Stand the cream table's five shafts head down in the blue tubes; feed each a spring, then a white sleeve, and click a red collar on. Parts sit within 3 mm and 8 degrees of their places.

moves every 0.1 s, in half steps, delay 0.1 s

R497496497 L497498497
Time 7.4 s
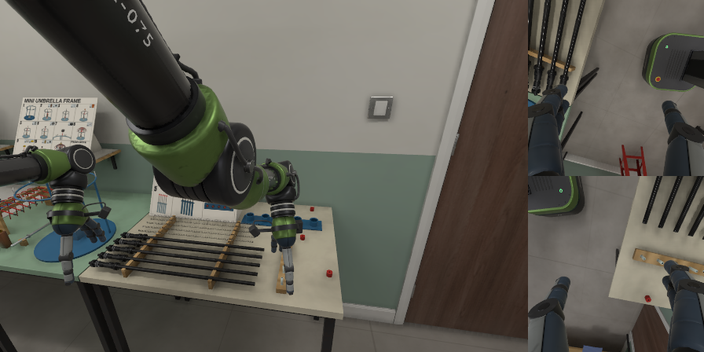C524 R510624381500600500484500599126t500425646i512574647m488574647e482530324 L386610376500600500516500401126t500575645i512426647m488426647e367527312

B501498499
B502494498
R500498497 L500498497 B504488495
B506481492
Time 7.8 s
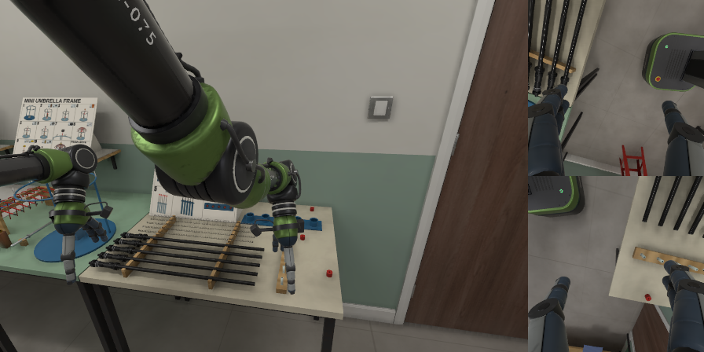C524 R513623381500600500485500599126t500425646i512574647m488574647e485530325 L389610377500600500515500401126t500575645i512426647m488426647e369527314

B509474490
B511469488
B512464486
R501500499 B513459484
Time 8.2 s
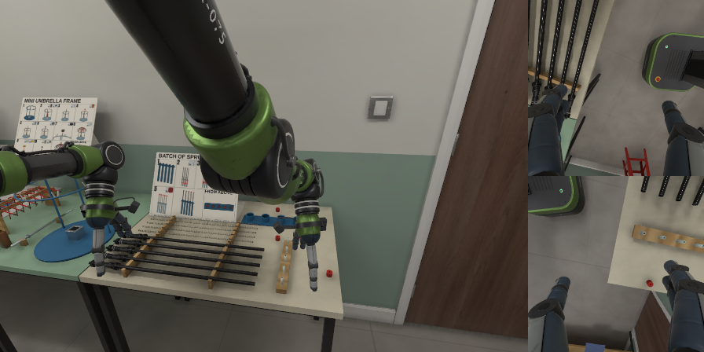C524 R531624384500600500489500599126t500425646i512574647m488574647e500530329 L407610384500600500511500401126t500575645i512426647m488426647e385527322

B515454482
B517450480
B518446479
B518443478
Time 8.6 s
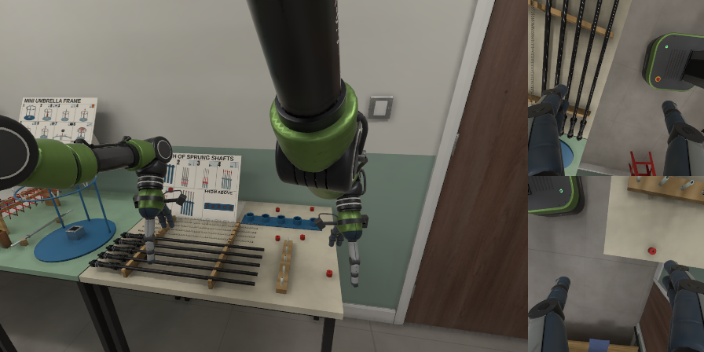C524 R559624387500600500495500600126t500425646i512574647m488574647e526530333 L435610394500600500505500400126t500575645i512426647m488426647e410527333

B519441477
B520439476
B520437475
B520437475
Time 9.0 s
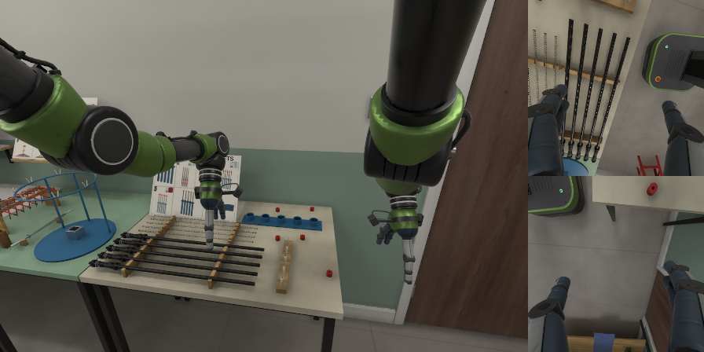C524 R595624388500600500502500600126t500425646i512574647m488574647e558530337 L472610405500600500498500400126t500575645i512426647m488426647e442527346

B520438476
B520438476
B520439476
B520441477
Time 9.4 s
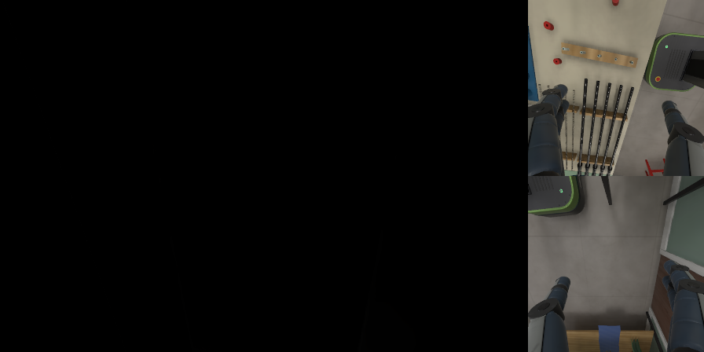C524 R631624386500600500510500600126t500425646i512574647m488574647e590530338 L510610412500600500491500400126t500575645i512426647m488426647e475527356

B519444478
B517447479
B516451480
B515455482
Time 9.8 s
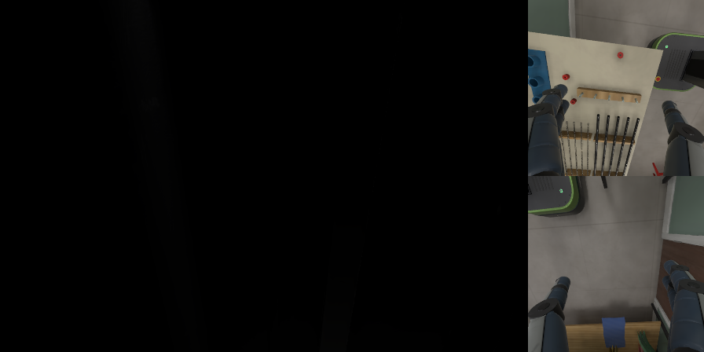C524 R663624383500600500516500599126t500425646i512574647m488574647e618530337 L543610417500600500484500401126t500575645i512426647m488426647e505527362

B513460484
B511465486
B510471489
B508476491
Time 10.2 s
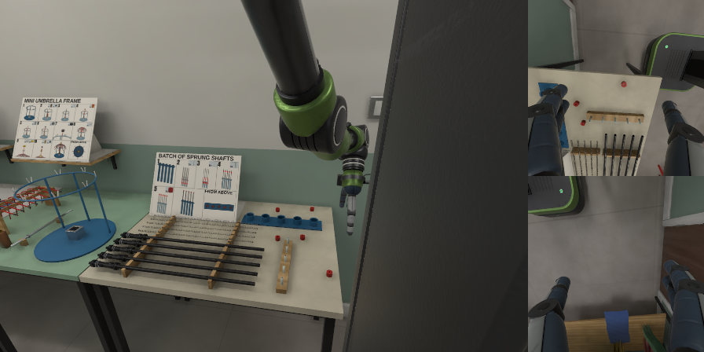C524 R683624379500600500520500598126t500425646i512574647m488574647e637530336 L566610418500600500480500402126t500575645i512426647m488426647e524527366

B506482493
B504489495
B502495498
hold
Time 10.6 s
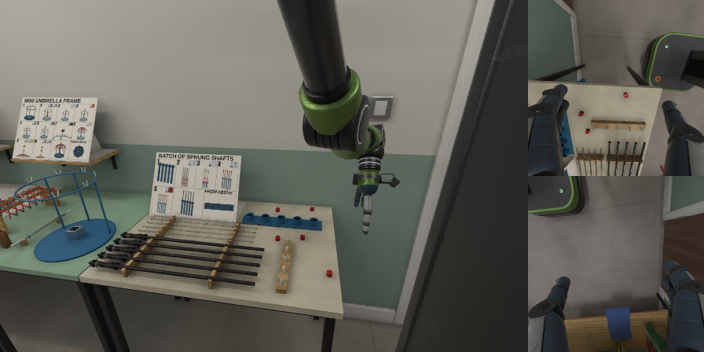C524 R691624378500600500522500598126t500425646i512574647m488574647e643530335 L573610419500600500478500402126t500575645i512426647m488426647e532527367

hold
hold
hold
hold
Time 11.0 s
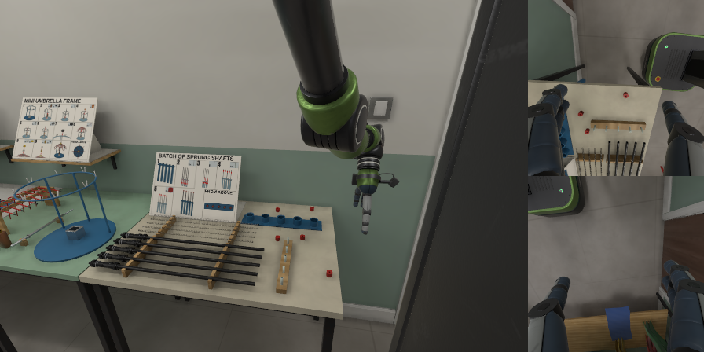C524 R690624378500600500522500598126t500425646i512574647m488574647e643530335 L573610419500600500478500402126t500575645i512426647m488426647e532527367

R489502511504500501500 L482506501501500496500t500493500i500507500m500507500
R471506528510502502500 L459516504504502490500t500488500i500512500m500512500
R446512553517502503500 L421526507509502483500t500488500i500512500m500512500
R424516571524504505500 L392530507513504476500t500489500i500511500m500511500
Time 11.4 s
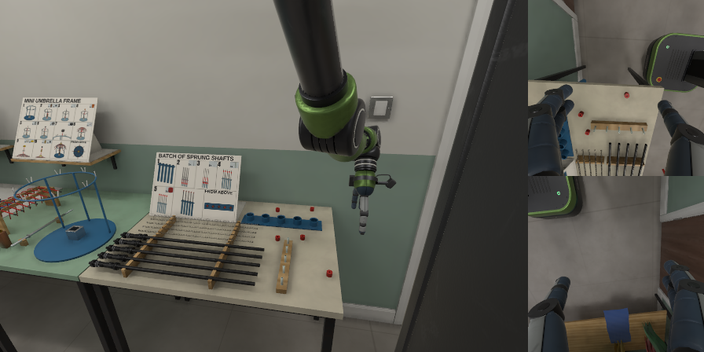C524 R687625382499600504522496597126t500425646i512574647m488574647e642530336 L568612420504600502478503403111t500565646i512437647m488437647e527531364

R411518586528504506500 L368528502519504473500t500489500i500511500m500511500
R404518591530506507500 L360520494523502472500t500489500i500511500m500511500
R401514593532506508500 L359508487526500475500t500489500i500511500m500511500
R400510589532508508500 L360498480529500478500t500489500i500511500m500511500
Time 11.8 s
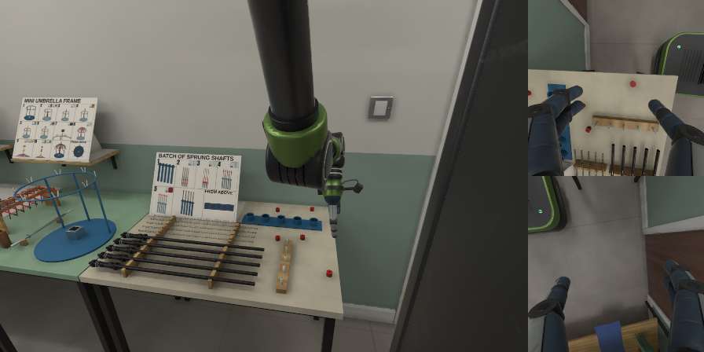C524 R672628398496598520525482595126t500425646i512574647m488574647e636532338 L547616420520597513478517404086t500552646i512449647m488449647e511542350

R397504589534508509500 L362488473530498482500t500489500i500511500m500511500
R394500586534508509500 L363482466530496485500t500489500i500511500m500511500
R391494583535508510500 L365476461528494489500t500489500i500512500m500512500
R389486580535508510500 L365472458527494493500t500488500i500512500m500512500
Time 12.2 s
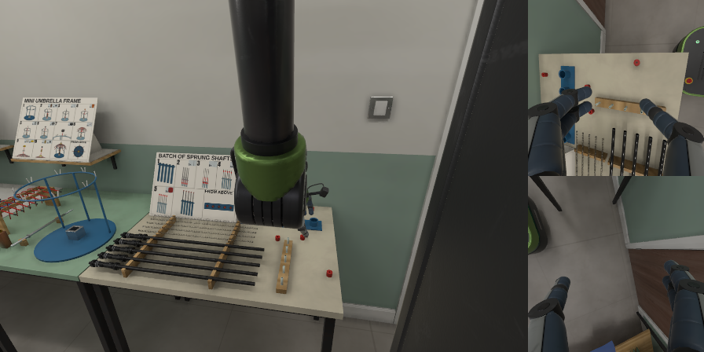C524 R655629413493592538531466589126t500425646i512574647m488574647e629535337 L524614416529591529482535408060t500539646i512462647m488462647e500548331

R387480576537508512500 L368468456525494498500t500488500i500512500m500512500
R387474573538508513500 L372466454524492499500t500488500i500512500m500512500
R386468566537510515500 L373464453524490502500t500487500i500513500m500513500
R385462562535510516500 L376462450523490503500t500496499i500503499m500503499
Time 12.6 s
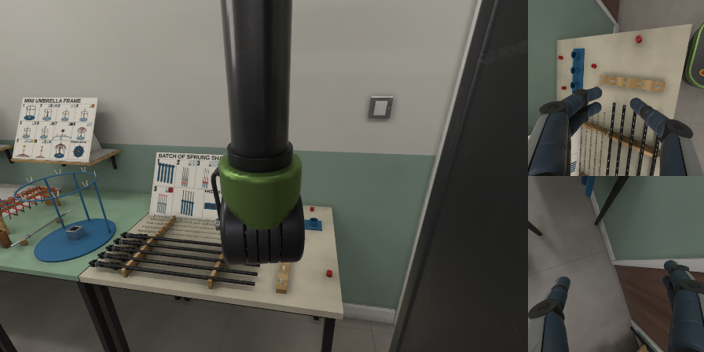C524 R637625426490582556538451579126t500425646i512574647m488574647e621539333 L503608409530586542487548413032t500525646i512476647m488476647e499549315

R385456559534510517500 L376460447523490506500t500493498i500506499m500506499
R383454555532510519500 L378458446523488509500t500498499i500502499m500502499
R383452552529510522500 L379456445520488512500t500495499i500504499m500504499
R383448549528510526500 L381454443518488513500t500493499i500505499m500505499
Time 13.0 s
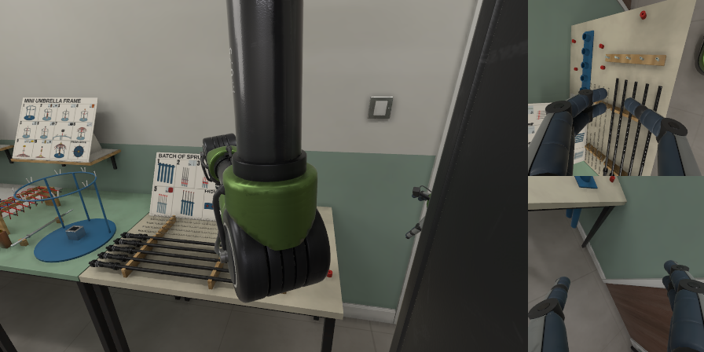C524 R617618436486570570548443567126t500425646i512574647m488574647e615541329 L482601401524580554490558419022t500520645i512480646m488480646e503549305

R382446548525510529500 L383454443518490516500t500501500i500500501m500500501
R382444545522510529500 L389454443517492517500t500499500i500502500m500502500
R382442542521510530500 L407460451513492516500t500503501i500499501m500499501
R382442539518510530500 L430468462508494514500
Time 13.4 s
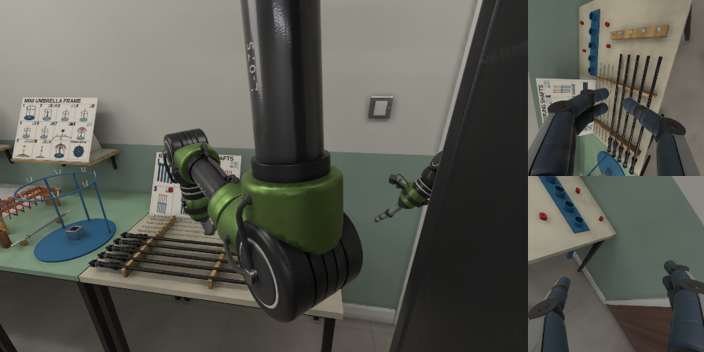C524 R598609444481558579560443556126t500425646i512574647m488574647e610542327 L464594393515576563488565425018t500518645i512482646m488482646e509548302

R382442537515510533500 L458482477
R382440537512512536500
R382438537509512535500
R381438535508512537500
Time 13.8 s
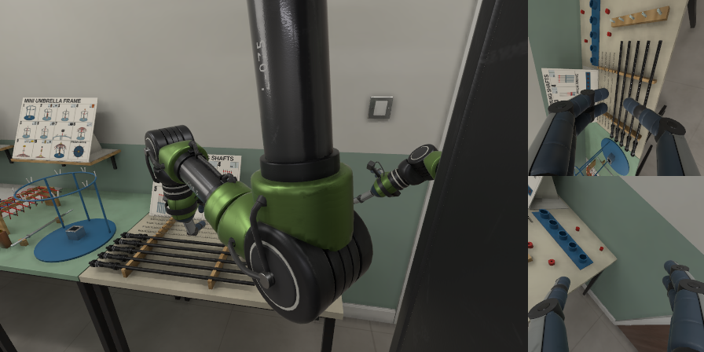C524 R578599451477548585574452547126t500425646i512574647m488574647e606542328 L459592390511576565487566426020t500519645i512482647m488482647e510548302

R381436532505512540500 L499498499
R382436531502512540500
R382434528499512542500
R382432528497512542500
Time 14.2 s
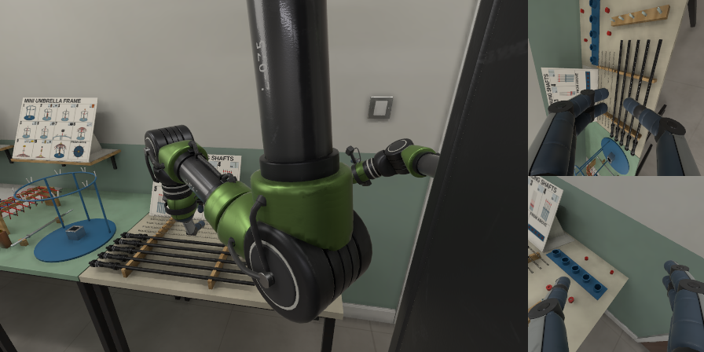C524 R558589457473541587586469541126t500425646i512574647m488574647e601540332 L458592390511576564487565425020t500519645i512482647m488482647e510548302

R382432525495514544500
R382430525492514544500
R384430524488514545500
R384428524487514546500
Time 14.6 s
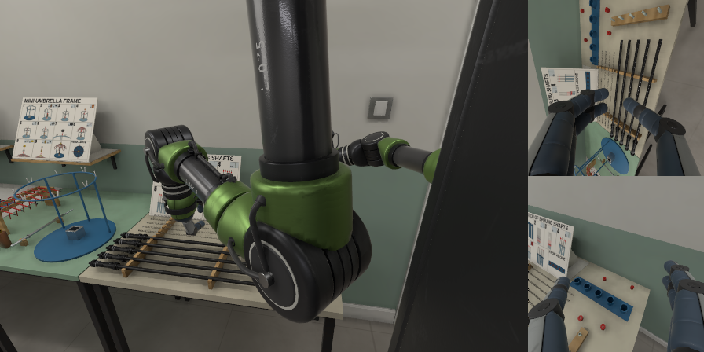C524 R539578462471538588594493534126t500425646i512574647m488574647e594537337 L458592390511576564487565425020t500519645i512482647m488482647e510548302

R384428521482514548500
R388428517481514546500
R406438513482512539500
R431452509485510531500
